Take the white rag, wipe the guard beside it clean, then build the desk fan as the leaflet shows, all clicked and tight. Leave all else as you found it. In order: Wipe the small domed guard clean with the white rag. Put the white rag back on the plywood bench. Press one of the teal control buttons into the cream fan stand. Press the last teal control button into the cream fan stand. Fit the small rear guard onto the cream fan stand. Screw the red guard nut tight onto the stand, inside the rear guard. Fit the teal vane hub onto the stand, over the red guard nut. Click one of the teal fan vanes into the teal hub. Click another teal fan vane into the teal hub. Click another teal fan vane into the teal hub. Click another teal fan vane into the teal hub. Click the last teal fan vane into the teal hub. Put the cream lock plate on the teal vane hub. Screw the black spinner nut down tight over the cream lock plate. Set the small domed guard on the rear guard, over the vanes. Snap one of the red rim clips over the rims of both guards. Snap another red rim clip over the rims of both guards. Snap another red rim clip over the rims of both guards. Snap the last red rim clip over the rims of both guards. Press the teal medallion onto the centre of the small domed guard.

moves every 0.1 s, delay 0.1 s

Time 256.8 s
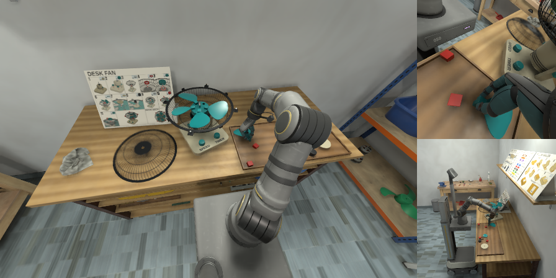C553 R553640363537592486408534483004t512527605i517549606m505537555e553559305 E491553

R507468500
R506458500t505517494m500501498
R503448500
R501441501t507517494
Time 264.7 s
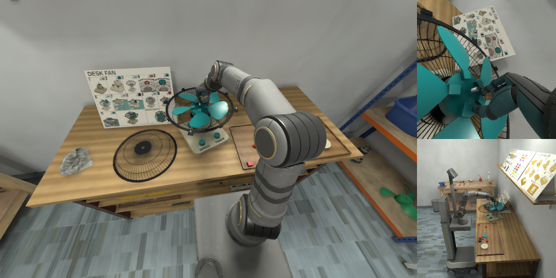C553 R496603387509598515429496570016t514518604i516557605m505536558e535549290 E491553

R500493501i497500500
R500487500m500501502
R501487500
Rm500500501
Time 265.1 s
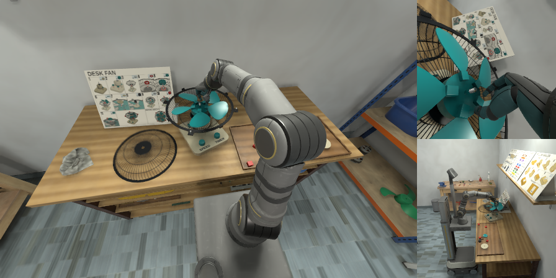C553 R496601387509598515429496570014t513521604i513558605m505537562e535549289 E491553

R501497501
hold
hold
Rt500502500i500497500
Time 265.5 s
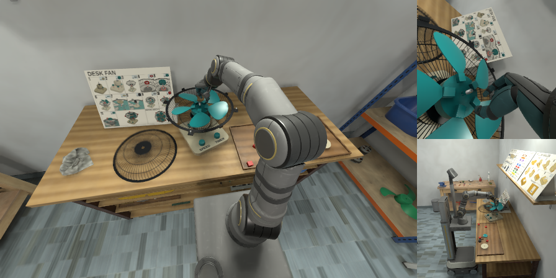C553 R496600387509598515429496570014t513521604i513558605m505537562e535549289 E491553

Rt500505500i500495500
Ri500495500
Rt500504500i500494500
Rt500504500i501494500
Rt500504500i501494500
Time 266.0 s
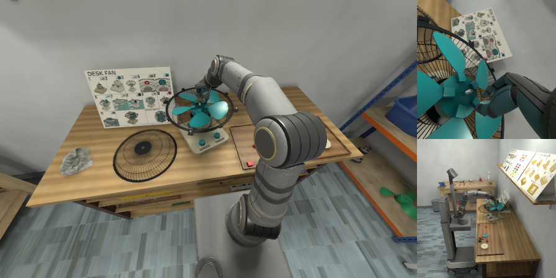C553 R496600387509598515429496570006t513526604i513552606m505537562e535549289 E491553

Rt500504500i501494500
Rt500504500i501494500
Rt500504500i501494499
Rt499504500i500496499
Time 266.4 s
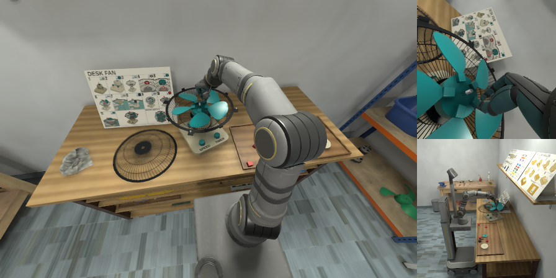C553 R496600387509598515429496570000t513530604i514545606m505537562e535549289 E491553

Rt500504500
R501503500t500505500
R501505500t500502499i500498499
R501508500t500507497i501492497m500500499
